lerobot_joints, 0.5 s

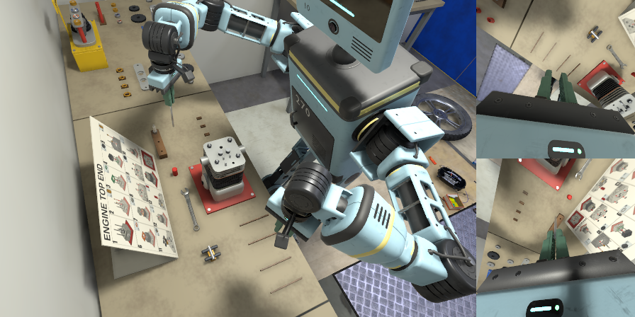R joints 124 29 -88 81 -78 102 -82, 537 -166 304, 0 0 -100, 70 71 0, 5. L joints 119 66 -79 116 -77 106 -102, 401 330 279, 1 0 -100, 43 -90 0, 17. Torso joints 469. Base. Camera 653 502 920, -30 -51 -81, -91 40 8
{"right_j1.pos": 124.1, "right_j2.pos": 29.1, "right_j3.pos": -87.8, "right_j4.pos": 80.7, "right_j5.pos": -77.9, "right_j6.pos": 101.7, "right_j7.pos": -82.4, "right_grip.pos": 4, "left_j1.pos": 119.0, "left_j2.pos": 66.1, "left_j3.pos": -79.2, "left_j4.pos": 116.3, "left_j5.pos": -76.9, "left_j6.pos": 106.2, "left_j7.pos": -102.2, "left_grip.pos": 15, "t1.pos": 468.8, "forward.pos": 0.0, "left.pos": 0.0, "turn_left.pos": 0.0}

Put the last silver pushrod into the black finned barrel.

{"right_j1.pos": 128.7, "right_j2.pos": 16.7, "right_j3.pos": -85.0, "right_j4.pos": 86.1, "right_j5.pos": -70.7, "right_j6.pos": 101.6, "right_j7.pos": -63.2, "right_grip.pos": 0, "left_j1.pos": 118.8, "left_j2.pos": 66.1, "left_j3.pos": -79.3, "left_j4.pos": 116.3, "left_j5.pos": -77.0, "left_j6.pos": 106.1, "left_j7.pos": -102.2, "left_grip.pos": 15, "t1.pos": 469.7, "forward.pos": 0.0, "left.pos": 0.0, "turn_left.pos": 0.0}
